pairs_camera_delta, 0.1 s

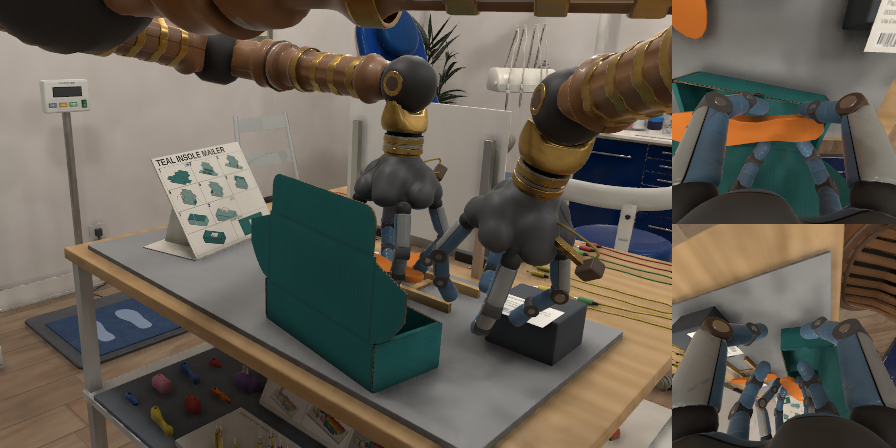R 197 102 809, -19 81 56, -93 -33 15, 70, tips 0 -45 179, 45 0 179, 0 44 179, -44 0 179. L 86 70 959, -7 97 25, 100 6 6, 68, tips 0 41 176, 45 2 176, -2 -46 176, -39 1 176. Base. Camera 1308, 3 -96 -29

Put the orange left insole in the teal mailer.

R: position x=+0 y=+0 z=+0 grip=+1 thumb thumb_x=+0 thumb_y=+0 thumb_z=+0 index index_x=+0 index_y=+0 index_z=+0 middle middle_x=+0 middle_y=+0 middle_z=+0 ring ring_x=+0 ring_y=+0 ring_z=+0 | L: position x=-17 y=+8 z=-24 rotation rx=-0.9 ry=+8.3 rz=+2.8 grip=-15 thumb thumb_x=-1 thumb_y=-8 thumb_z=-3 index index_x=-3 index_y=-1 index_z=-1 middle middle_x=+1 middle_y=+4 middle_z=-1 ring ring_x=+11 ring_y=+8 ring_z=-5
